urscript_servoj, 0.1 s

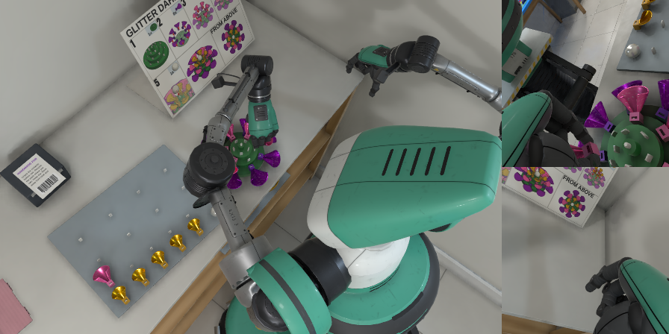R joints 104 103 -65 138 -92 80 -143, 388 -332 1032, -1 -1 -100, 100 -1 -1, 52, tips 15 1 125, 15 92 126, 6 43 74, -10 40 66, -22 39 59. L joints 107 -3 -102 58 125 -112 -146, 451 -43 898, -3 -6 -100, 88 -47 0, 2, tips 15 -34 124, 16 -58 125, 7 -45 63, -10 -42 56, -22 -42 51. Torso joints 190. Camera 27 384 1938, 31 -32 -89, -59 -80 8
servoj([1.8143, 1.7929, -1.1374, 2.4013, -1.6012, 1.3928, -2.5015]) # right
rq_move(118) # right
set_thumb([0.015, 0.001, 0.125]) # right
set_index([0.015, 0.092, 0.126]) # right
set_middle([0.006, 0.043, 0.074]) # right
set_ring([-0.010, 0.040, 0.066]) # right
set_little([-0.022, 0.039, 0.059]) # right
servoj([1.8723, -0.0564, -1.7753, 1.0195, 2.1762, -1.9604, -2.5425]) # left
rq_move(249) # left
set_thumb([0.015, -0.034, 0.124]) # left
set_index([0.016, -0.058, 0.125]) # left
set_middle([0.007, -0.045, 0.063]) # left
set_ring([-0.010, -0.042, 0.056]) # left
set_little([-0.022, -0.042, 0.051]) # left
set_torso([0.190])

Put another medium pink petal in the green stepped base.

servoj([1.8154, 1.7929, -1.1363, 2.4014, -1.5994, 1.3931, -2.5012]) # right
set_thumb([0.015, 0.001, 0.124]) # right
set_middle([0.006, 0.043, 0.075]) # right
set_little([-0.021, 0.039, 0.060]) # right
servoj([1.8133, -0.0931, -1.7307, 0.9746, 2.0784, -1.9790, -2.5791]) # left
rq_move(255) # left
set_thumb([0.016, -0.044, 0.121]) # left
set_index([0.017, -0.048, 0.122]) # left
set_middle([0.006, -0.045, 0.063]) # left
set_ring([-0.010, -0.043, 0.056]) # left
